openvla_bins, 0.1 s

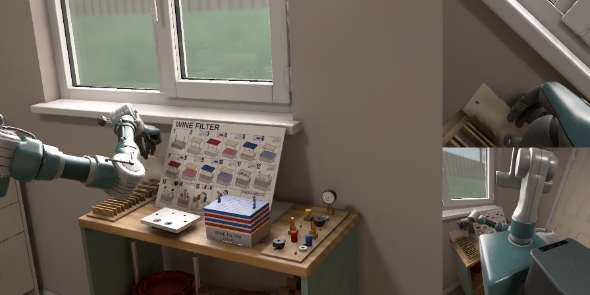R -254 20 1996, 15 86 48, 34 -50 80, 15, tips 15 32 124, 23 62 125, 6 62 125, -10 40 66, -22 39 60. Base. Camera 701, -7 -96 -27

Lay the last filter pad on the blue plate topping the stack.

130 125 142 136 132 146 40 128 128 128 128 128 128 128 128 128 128 128 128 128 128 128 128 128 128
